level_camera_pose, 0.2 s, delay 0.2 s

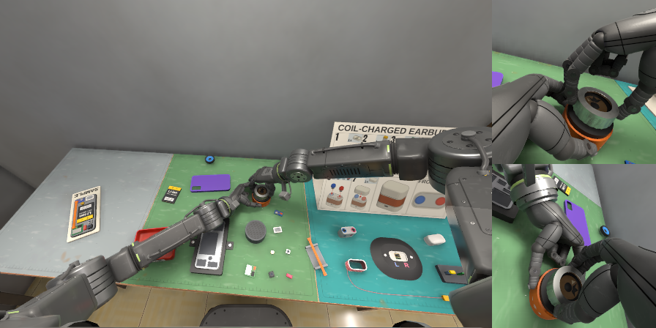R 54 583 362, 1 100 -1, -88 1 48, 45, tips 11 9 104, 20 67 105, 5 67 105, -8 33 51, -18 33 46. L 40 616 360, 86 50 9, 10 0 -100, 56, tips 13 -6 104, 20 -75 106, 6 -73 105, -9 -36 47, -18 -35 42. Base. Camera 1439, 0 77 64, 100 0 0
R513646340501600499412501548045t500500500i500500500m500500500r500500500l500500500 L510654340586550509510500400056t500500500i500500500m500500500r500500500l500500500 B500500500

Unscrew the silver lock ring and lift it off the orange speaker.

R514646341501600500401501488030t501515498i499491499m500491498r500501497l500500498 L510654340586550509510500400041t502457487i498526497m499521496
